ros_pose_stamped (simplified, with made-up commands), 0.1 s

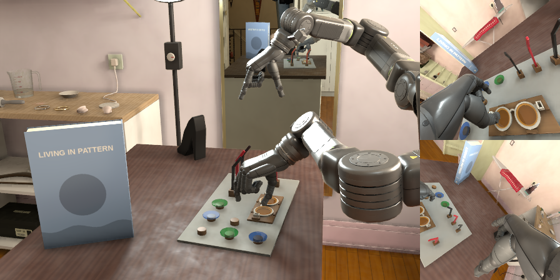R 439 -396 244, 0 0 -100, 100 0 0, 72, tips 15 -12 123, 16 105 124, 6 44 76, -11 40 69, -22 38 65. L 519 -131 50, 17 -3 -98, -97 16 -17, 31, tips 15 -15 124, 15 -78 126, 7 -44 74, -9 -40 66, -21 -39 59. Camera 701 842 541, -8 -94 -32, -99 10 -3
right_pose: {position: {x: 0.4393, y: -0.3960, z: 0.2437}, orientation: {x: -0.707, y: -0.707, z: 0.000, w: 0.002}}
right_gripper: {position: 0.0716}
right_thumb: {thumb_x: 0.0151, thumb_y: -0.0122, thumb_z: 0.1230}
right_index: {index_x: 0.0155, index_y: 0.1050, index_z: 0.1240}
right_middle: {middle_x: 0.0061, middle_y: 0.0437, middle_z: 0.0759}
right_ring: {ring_x: -0.0105, ring_y: 0.0400, ring_z: 0.0690}
right_little: {little_x: -0.0215, little_y: 0.0381, little_z: 0.0652}
left_pose: {position: {x: 0.5186, y: -0.1309, z: 0.0498}, orientation: {x: -0.645, y: 0.760, z: -0.066, w: 0.057}}
left_gripper: {position: 0.0309}
left_thumb: {thumb_x: 0.0149, thumb_y: -0.0150, thumb_z: 0.1241}
left_index: {index_x: 0.0148, index_y: -0.0783, index_z: 0.1256}
left_middle: {middle_x: 0.0066, middle_y: -0.0436, middle_z: 0.0739}
left_ring: {ring_x: -0.0095, ring_y: -0.0400, ring_z: 0.0660}
left_little: {little_x: -0.0214, little_y: -0.0395, little_z: 0.0592}

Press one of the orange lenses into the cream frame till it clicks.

right_pose: {position: {x: 0.4394, y: -0.3959, z: 0.2436}, orientation: {x: -0.707, y: -0.707, z: 0.000, w: 0.001}}
right_gripper: {position: 0.0712}
right_thumb: {thumb_x: 0.0149, thumb_y: -0.0120, thumb_z: 0.1231}
right_index: {index_x: 0.0156, index_y: 0.1056, index_z: 0.1242}
right_middle: {middle_x: 0.0063, middle_y: 0.0434, middle_z: 0.0748}
right_ring: {ring_x: -0.0095, ring_y: 0.0400, ring_z: 0.0670}
right_little: {little_x: -0.0213, little_y: 0.0381, little_z: 0.0606}
left_pose: {position: {x: 0.5187, y: -0.1308, z: 0.0497}, orientation: {x: -0.645, y: 0.759, z: -0.066, w: 0.057}}
left_thumb: {thumb_x: 0.0148, thumb_y: -0.0151, thumb_z: 0.1241}
left_index: {index_x: 0.0148, index_y: -0.0785, index_z: 0.1257}
left_middle: {middle_x: 0.0066, middle_y: -0.0436, middle_z: 0.0736}
left_ring: {ring_x: -0.0095, ring_y: -0.0401, ring_z: 0.0657}
left_little: {little_x: -0.0209, little_y: -0.0395, little_z: 0.0587}
